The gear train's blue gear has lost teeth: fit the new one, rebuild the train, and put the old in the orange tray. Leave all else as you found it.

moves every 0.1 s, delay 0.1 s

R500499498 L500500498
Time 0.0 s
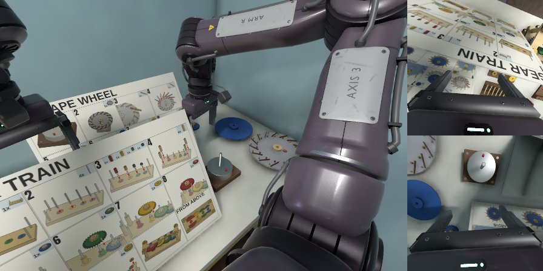C538 R496593368500600500437500422110e553506320 L424568304500600500437500422110e435501227 E449538

E510502
E534508
L501499498 E567516
E598524
E619529
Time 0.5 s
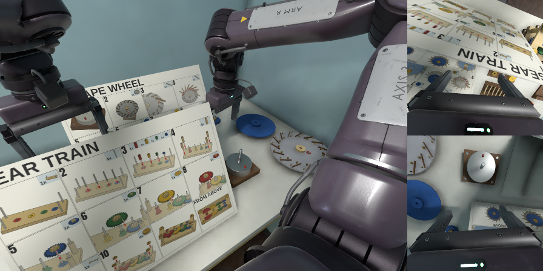C540 R520592367500600500425500434110e569505310 L439567316500600500425500434110e436500238 E459540

E623530
R500499499 E610527
E581520
hold
hold
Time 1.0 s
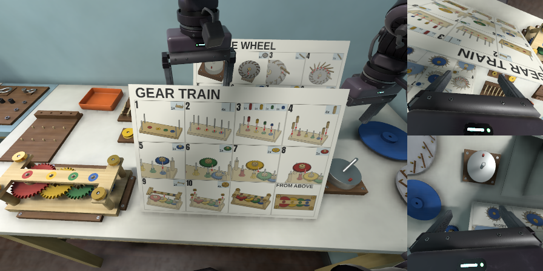C548 R594588333500600500401500486110e604502259 L498563335500600500401500486110e454497271 E492548

hold
hold
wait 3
R499498498
R499495498e499496503 L498496499e502498501
R499490499e499491503 L498490498e502492501
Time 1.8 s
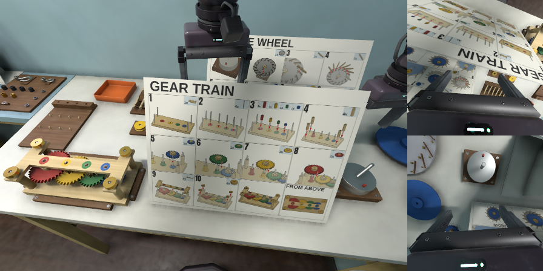C549 R599588329500600500401500490110e605501255 L503563335500600500401500490110e455497273 E494549

R499484499e500485503 L499484498e503486501
R499479498e499481503 L499480498e503482501
R499475498e498478503 L499476499e505480500
R499473499e498477503 L499474499e507480499
R499474499e498478503 L499475498e506480500
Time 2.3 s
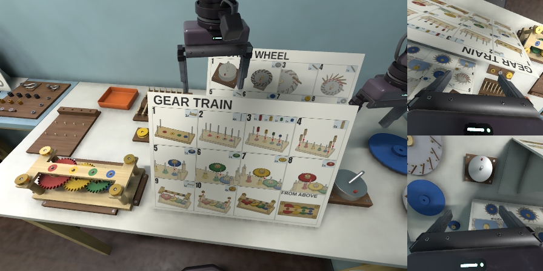C549 R599587329500600500401500490110e605502254 L503562335500600500401500490110e456497272 E494549

R499478499e499479503 L499478498e503481501
R500477499e499479503 L499478498e504481501
R500479498e499480503 L498479498e503481501
R499479498e499480503 L499479498e503481501
R499478498e499480503 L499479498e504481501
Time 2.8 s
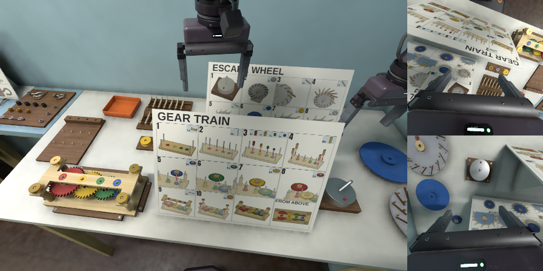C549 R599586329500600500401500490110e604502254 L503561335500600500401500490110e456497272 E494549

R499479499e499480503 L499480499e503482502
R499480499e499480504 L498480499e503482502
R499479499e499480504 L498479498e503481501
R499477499e499479503 L499478498e504481500
R499478498e499479503 L499479498e503481501
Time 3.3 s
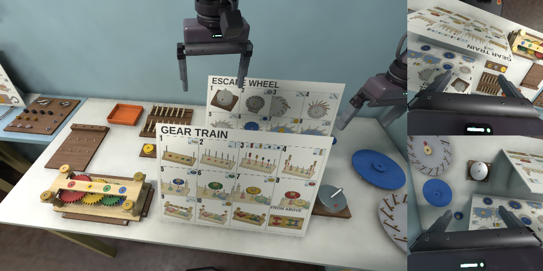C549 R599586329500600500401500490110e604502254 L503561335500600500401500490110e456497272 E494549

R499479498e499480503 L499480498e503481502
R499479498e499480503 L499479498e503481501
R499478499e499479503 L499479498e504481501
R499478499e499480504 L498480498e503481502
R498482499e500481504 L498483498e501482503
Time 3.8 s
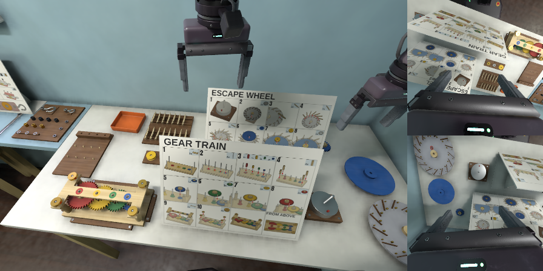C549 R599587329500600500401500490110e604502254 L503562335500600500401500490110e456497272 E494549

R498487498e501485504 L498487498e500486504
R499493498e500492504 L499493498e501493503
hold
hold
hold
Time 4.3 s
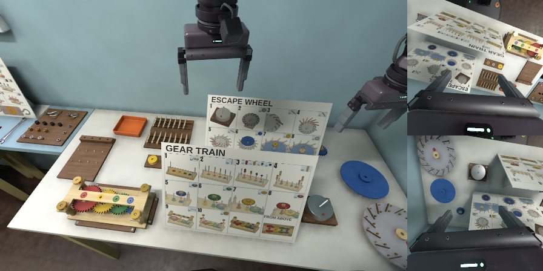C549 R599589329500600500401500490110e605502254 L503563335500600500401500490110e455496273 E494549

hold
L498499498
R499498498
R501498498
R504498497501500500500
R507498496501501500500
R510498494501501501500
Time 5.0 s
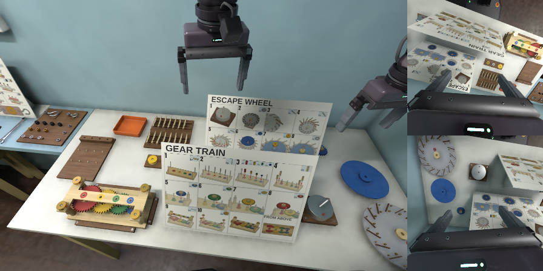C549 R600588329500600501401500490110e605502253 L503563335500600500401500490110e455496272 E494549

R512498493502502501500
R515498492503502501500
R517499491503501501500
R518501489502501501500
R519502488502502502500
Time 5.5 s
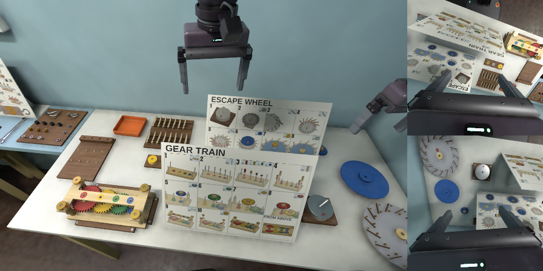C549 R607588326498600505400498492110e609504247 L503563335500600500401500490110e455496272 E494549

R519504487503501503500
R519506486503501503500
R517509485502500503500e512516486
R515512484502499503500e514520487
R512516485502499504500e513522487
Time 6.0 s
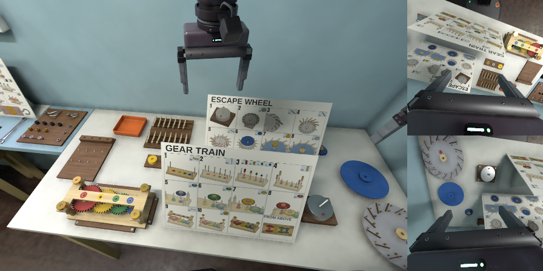C549 R618591319492599509400493494110e615511238 L503563335500600500401500490110e455496273 E494549

R508519486502498505500e512523488
R504521487502496505500e512525490
R500523489502495505500e512527493
R495525492502494505500e512529496
R491526494502492505500e511530499
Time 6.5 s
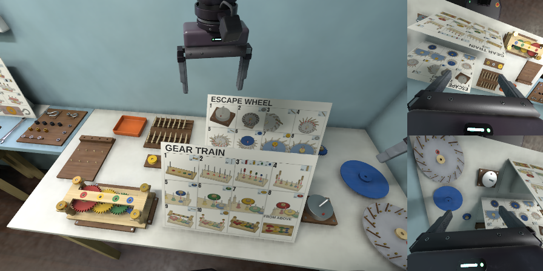C548 R622602313482598512402484488110e622523231 L503563335500600500401500490110e455496273 E494549

R486526496502490505500e509530503
R482526499502489505500e508531506
R479525502502488505500e507530510
R476522504502486504500e505527515
R474520505502485503500e504524516
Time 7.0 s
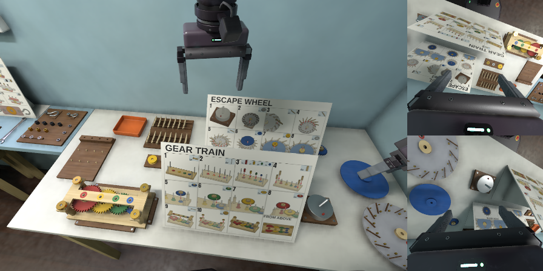C548 R615617312470595511408475469110e626539231 L503563335500600500401500490110e455496273 E494549

R473518507503484502500e503523518
R473515509503483501500e501520522
R474511510503483500500e500515524
R475509509503482499500e499512525
R477506510503482498500e498509524
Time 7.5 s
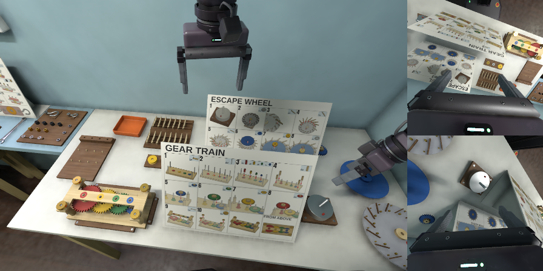C549 R601627317464593505424474441110e627550240 L503563335500600500401500490110e455496273 E494549

R481504510503482496500e497506524
R484501509503482495500e496503523
R486498510504483495500e496499522 Le503501502
R490497509503484494500e496496521
R493495510504484493500e494493522 Le504503501
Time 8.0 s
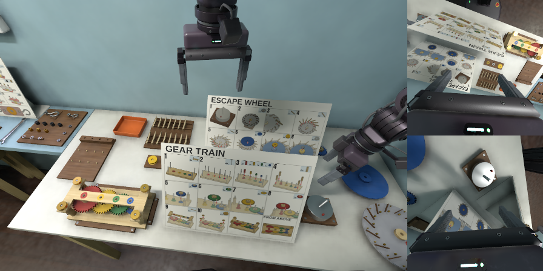C549 R591630323470595499446482418110e626553251 L503564335500600500401500490110e455497273 E494549

R496494509503485493500e494491519
R498493507503487493500e494490517 Le505503501
R501492506502488492500e494489515
R503491506502489493500e493488515
R504491506502490493500e495487511
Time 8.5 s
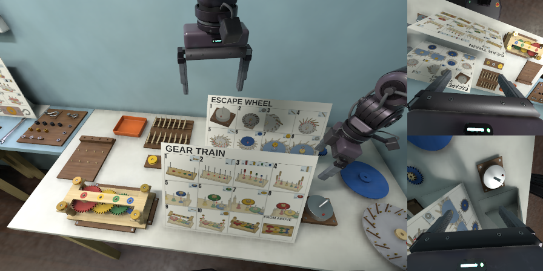C549 R590627328484599498469493405110e623548260 L503563335500600500401500490110e455497273 E494549

R504491505502491493500e495488510
R505491504502493494500e495490509
R505492503501494495500e496491507
R504493503501495495500e496492507
R504494502501496496500e496492506
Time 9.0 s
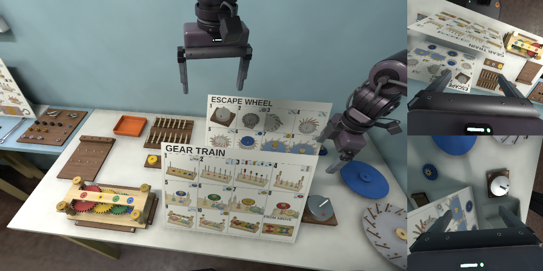C549 R593622331495600499484498401110e621542264 L503563335500600500401500490110e455497273 E494549

R503495500500497497500
R501496500
hold
hold
R499499498501500500500
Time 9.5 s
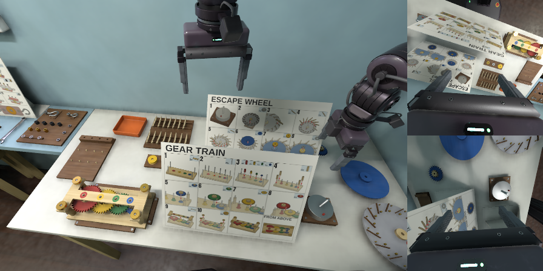C549 R595620332500600499488499401110e620540265 L503563335500600500401500490110e455497272 E494549

hold
hold
B501497500
B505489500
B510478500
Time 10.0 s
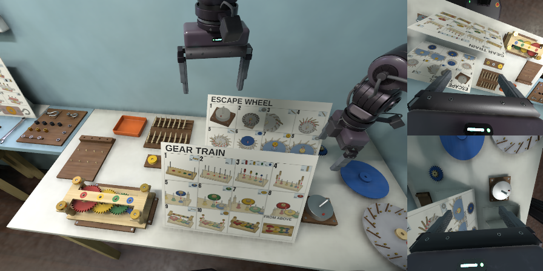C549 R595620332500600500488500401110e621540265 L503563335500600500401500490110e455497273 E494549

B515467500
B519459500
B521455500
B520455500
B518459500
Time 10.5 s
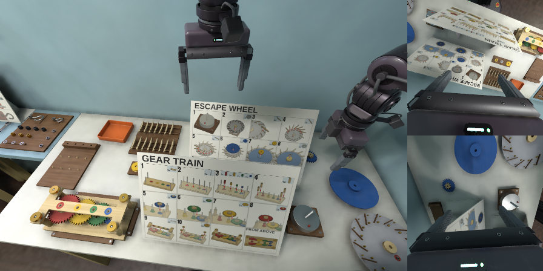C549 R595621333500600500488500401110e621540265 L503563335500600500401500490110e456497273 E494549

B516466500
B511476500
B506487500
hold
hold
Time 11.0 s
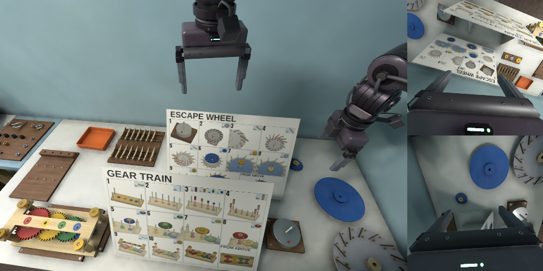C549 R594621332499600500488500401110e619540263 L502563334499600500401499490110e452496271 E494549

hold
hold
hold
hold
hold
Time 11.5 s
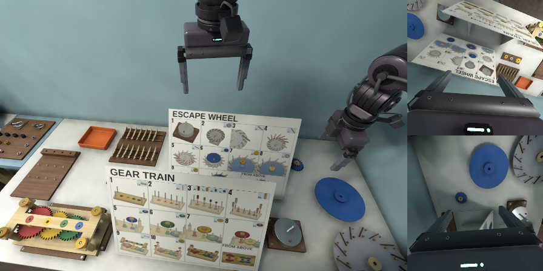C548 R595620332500600500488500401110e621540265 L503563335500600500401500490110e456497273 E494549

hold
hold
hold
R499501501500500500460 L495502496500514500460
R500503503500499500460 L490505495500530500460e490493494
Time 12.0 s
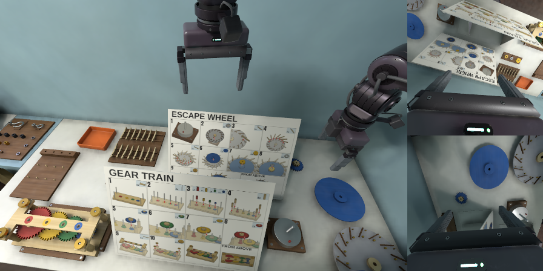C549 R595620332500600500489500401110e621540265 L503563335500600500401500490110e455496273 E494549

R499505504500499500460 L484508494500543500460e484490491
R498505505500499500460 L480509491500551500500e482490490
R498506507500499500460 L480509490500555500500e484490489
R498508508500499500467 L480508491500555500460e487490488
R499509510501499500500 L481508492500555500460e488493491
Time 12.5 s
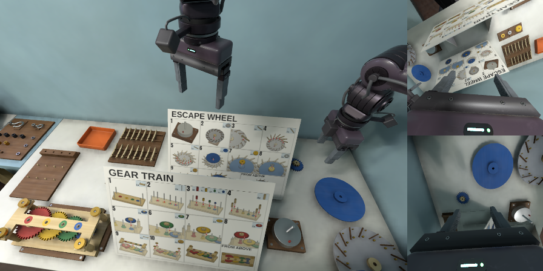C549 R595623336499600500490500400063e619539268 L495567331499600500425500566084e445491267 E494549

R499511510501498499500 L482509492500556500472e485498497
R498511512500498499500 L482510491500556500500e482502502
R497512513500498500500 L480510491500556500500e481503504
R497512512 L479509492500556500500e482504504
R498513511501498500500 L480509491500556500500e483504502
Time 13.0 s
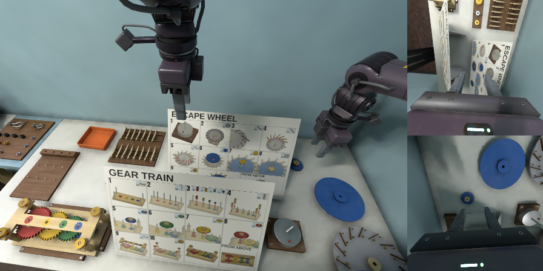C549 R594630342500600500493500400044e615539275 L485573327500600500521500598042e435489265 E494549

R498513509 L482509490500556500500e483505502
R498513508500499500500 L482508491500556500500e484505502
R498512507500499500500e493510512 L481509491500556500500e484504502
R498512505 L480509492500556500500e484505501
R498512503 L480509492500556500500e484506501
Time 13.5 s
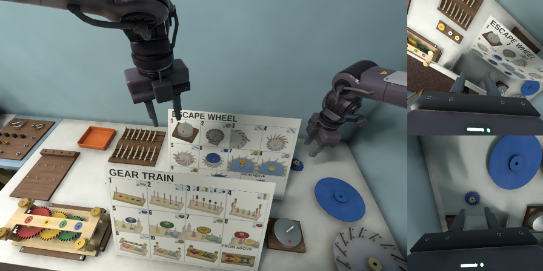C549 R593638348500600500496500400044e611541281 L475578323500600500596500529042e424491264 E494549

R497511503501499500500 L481509491501556500500e483507501
R497511502 L481509491501556500500e483507501
R498512501 L480509491500556500500e484508501
R498512500e496510507 L481509492500556500500e484509501
R498511500e496511506 L481509492500556500500e484508500
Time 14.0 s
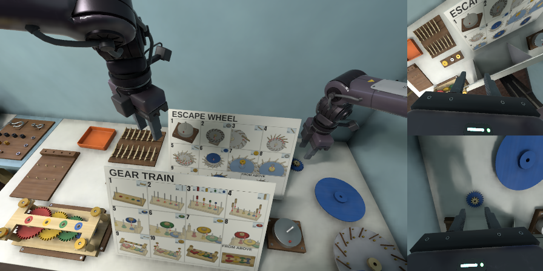C549 R593645350500600500497500400044e610544284 L465583320500600500572500430042e413494263 E494549

R499509499e496508505 L481509491500556500500e484509500
R498507499 L482509491500554500500e484510500
R498505499 L484507493501544500500e487509501
R498504499 L488505495501533500500e493504500
L494503496500518501500
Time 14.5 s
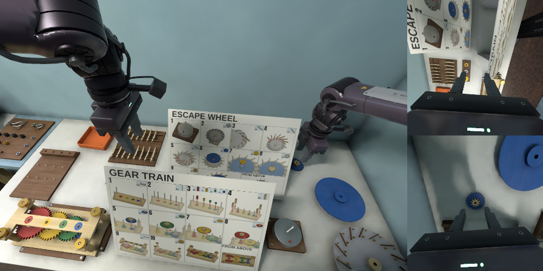C549 R592650351500600500497500400044e609548285 L456588316501600500482500402042e404499262 E494549

L498500498
hold
hold
hold
hold
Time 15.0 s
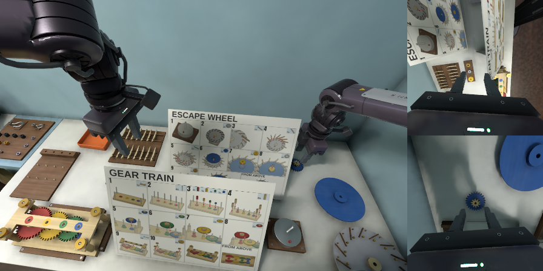C549 R592651351500600500497500400044e609548285 L454589315500600500466500406042e403499261 E494549

R499498498 L498499498
R498497497 L497499497
hold
hold
hold
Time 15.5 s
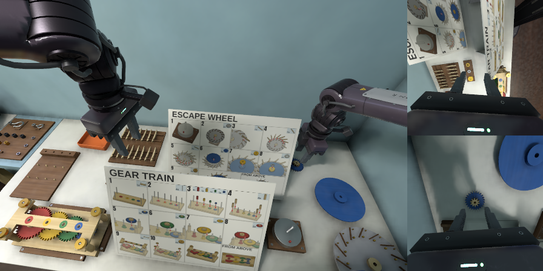C549 R592651350500600500497500400044e609548285 L454589315500600500466500406042e403499261 E494549

R500508499
R501518499500499499500
R501524498
R501526499
R500522499
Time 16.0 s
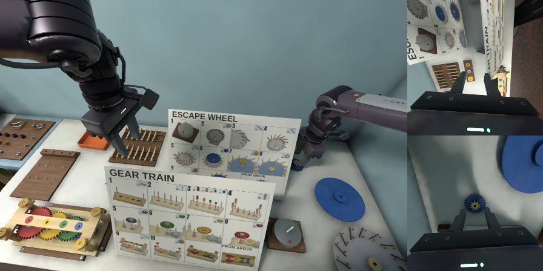C549 R592657350500600500498500400044e608551287 L454589315500600500466500406042e403499261 E494549

R499515498
R499507498
hold
hold
R499499499500500500475
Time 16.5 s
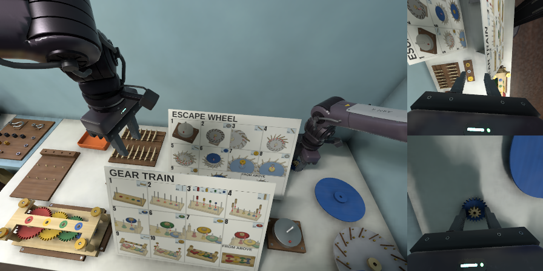C549 R593665350500600500498500400044e606554288 L454589315500600500466500406042e403499261 E494549

hold
hold
hold
hold
hold
hold
R499499499500500500490
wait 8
R500499499
hold
hold
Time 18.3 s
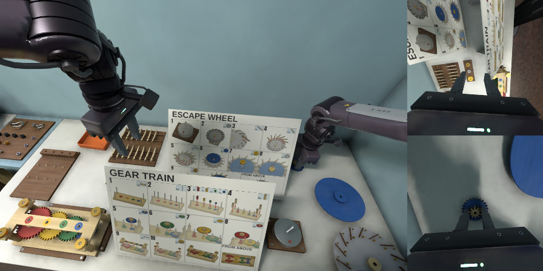C549 R593665350500600500498500400027e606555289 L454589315500600500466500406042e403499261 E494549

R500485498
R499468498
R498452495500499500500
R498442489500497500500
R498439480500493500500e515476478
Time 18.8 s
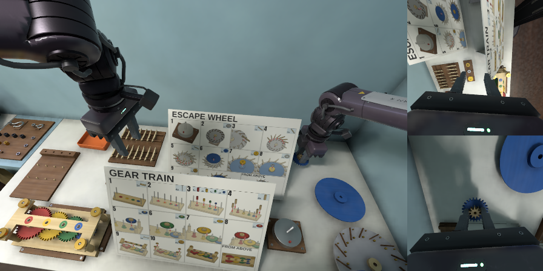C549 R592650349500600501499501400027e610550285 L454589315500600500466500406042e403499260 E494549

R498442474499491500500
R497450475499491499500
R496458478499492499500
R495461479499491500500e505487487
R490461480499489500500e501474488
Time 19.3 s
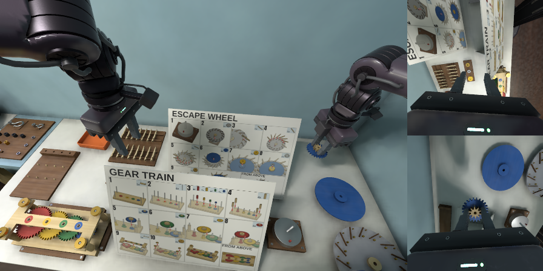C549 R591622338501600501515501401027e618541272 L454588315500600500466500406042e403499261 E494549

R484460480499486500500e496465490
R476460480499482500500e492464493
R463462482499476500500e488467500
R451468487499470500500e482469510
R442478494499467500500e475471520
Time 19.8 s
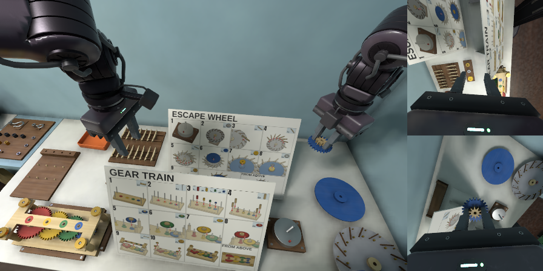C548 R578602328501600500548500412027e617526266 L454589315500600500466500406042e403499261 E494549

R437485498499467500500e469473526
R435488500500467500500e465475527
R434488500500466501500e461477526
R434488499500466501500e458480526
R435489499500467501500e456482524
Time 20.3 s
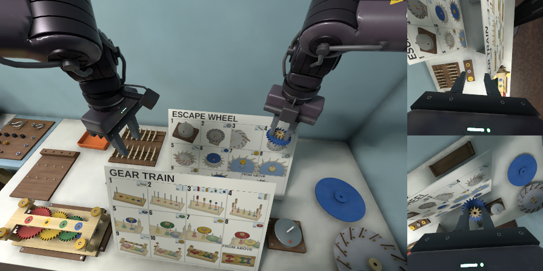C549 R544594328502600500591499458027e600510277 L454589315500600500466500406042e403499261 E494549

R437489500499468501500e454485522
R444491500499471501500e457488517
R458493500500478501500
R473495500500486501500
R489498499500494501500
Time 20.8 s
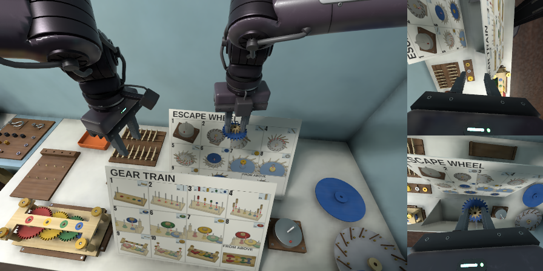C549 R517589328501600500600499507027e579503286 L454589315500600500466500406042e404499261 E494549

R498499498
hold
hold
hold
hold
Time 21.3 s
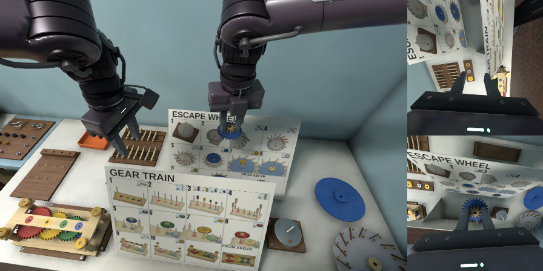C549 R515589328501600500599499510027e576502287 L454589315500600500466500406042e403499261 E494549

R501500500
hold
hold
hold
B500501500
B499505499
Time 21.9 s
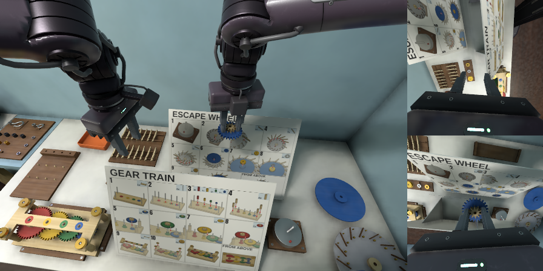C549 R515589329501600500599499510027e576502287 L454589315500600500466500406042e403499261 E494549

B498512497
B497519495
B496526493
B495533492
B494539491
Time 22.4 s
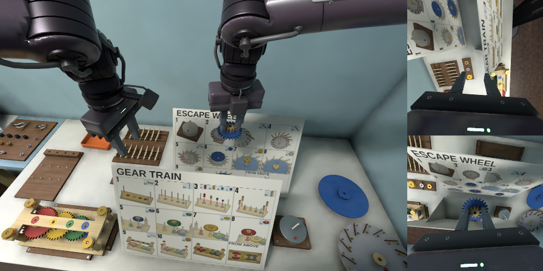C549 R514589328500600500599500510027e575502287 L454589315499600500466500406042e402499260 E494549

B493544489
B492548488
B491553487
B491557486
B491559485
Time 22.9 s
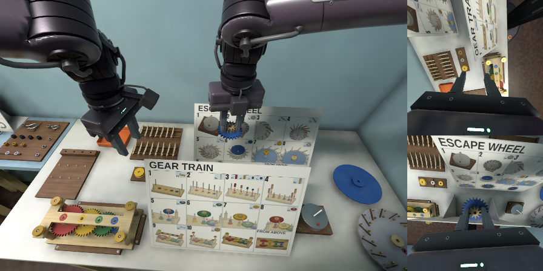C549 R515589328500600500599500510027e576502287 L454589315500600500466500406042e403499261 E494549

B491561485
B490563485
B490564484
B490564484
B490563484
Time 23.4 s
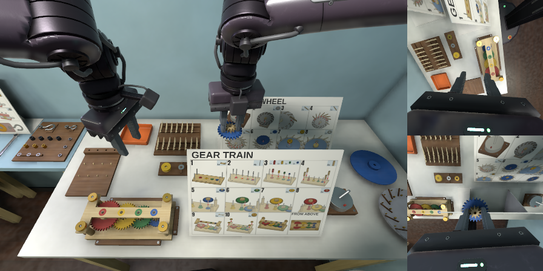C549 R515589329501600500599499510027e576502287 L454589315500600500466500406042e403499261 E494549

B490561485
B491558486
B492555487
B492551487
B493547488
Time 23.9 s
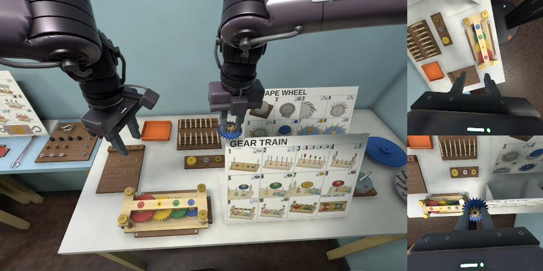C548 R515589329501600500599499510027e577502287 L454589315500600500466500406042e404499261 E494549

B494541490
B494536491
B495529493
B496523494
B497516496
